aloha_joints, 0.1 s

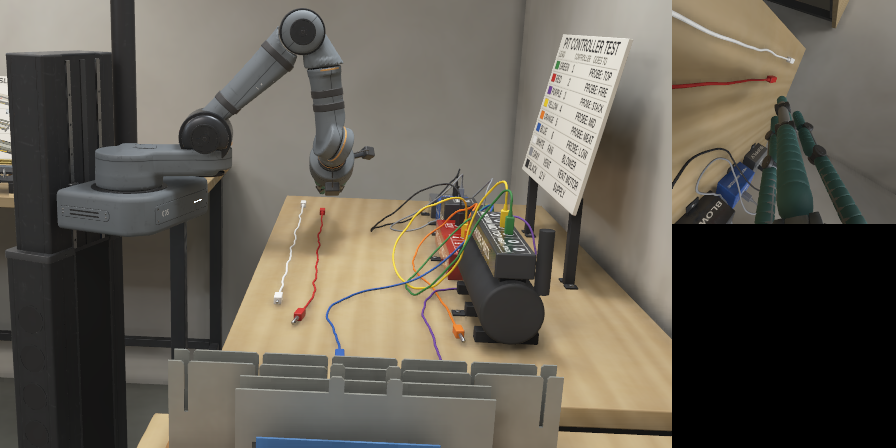R joints -34 9 35 136 69 72 18, 336 440 955, -32 82 -48, -91 -11 40, 28. Torso joints 728. Base. Camera 1033 -1457 1347, -33 92 -23, 94 34 3
[-0.591, 0.156, 0.605, 2.378, 1.201, 1.250, 0.316, 0.22, 0.728, 0.000, 0.000, 0.000]

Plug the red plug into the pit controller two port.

[-0.663, 0.174, 0.704, 2.408, 1.337, 1.272, 0.199, 0.22, 0.728, 0.000, 0.000, 0.000]
